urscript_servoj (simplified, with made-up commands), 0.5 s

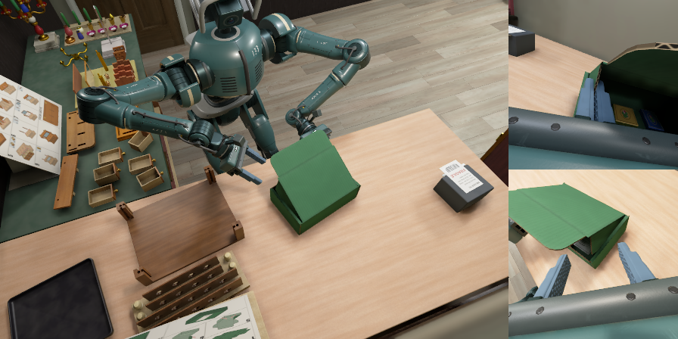R joints 144 59 -141 121 106 -28 3, 485 -173 204, 54 53 -66, 73 -68 4, 68. L joints 99 24 -129 121 -4 -95 128, 533 99 121, 100 2 -6, 2 -100 6, 2. Torso joints 319. Base. Camera 939 -449 968, -50 28 -82, 55 83 -5
right: servoj([2.5145, 1.0331, -2.4590, 2.1162, 1.8426, -0.4880, 0.0591])
right: rq_move(96)
left: servoj([1.7287, 0.4132, -2.2543, 2.1032, -0.0705, -1.6634, 2.2426])
left: rq_move(251)
set_torso([0.319])
set_base([0.000, 0.000, 0.0000])

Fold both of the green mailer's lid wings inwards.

right: servoj([2.3127, 0.7029, -2.0916, 1.7197, 2.1409, -1.0262, -0.3575])
right: rq_move(88)
left: servoj([1.7227, 0.4088, -2.2570, 2.0978, -0.0802, -1.6738, 2.2468])
left: rq_move(255)
set_torso([0.320])
